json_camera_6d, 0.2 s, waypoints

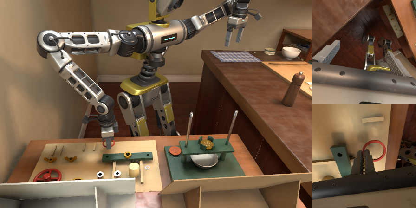R -206 180 928, -5 84 53, -23 -53 82, 5. L 390 -315 1078, -5 84 53, -69 36 -63, 110. Base. Camera 703, 5 -84 -54
{"right": {"position": [-0.206, 0.180, 0.928], "rotation": [-0.971, 0.087, -0.223, -0.234, -0.529, 0.815], "gripper": 0.005}, "left": {"position": [0.390, -0.315, 1.078], "rotation": [0.720, 0.401, -0.567, -0.692, 0.357, -0.627], "gripper": 0.110}, "base": [0.000, 0.000, 0.000]}

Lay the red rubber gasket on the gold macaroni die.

{"right": {"position": [-0.164, 0.157, 0.912], "rotation": [-0.973, 0.083, -0.215, -0.226, -0.530, 0.817], "gripper": 0.000}, "left": {"position": [0.390, -0.315, 1.078], "rotation": [0.720, 0.401, -0.567, -0.693, 0.357, -0.627], "gripper": 0.110}, "base": [0.000, 0.000, 0.000]}
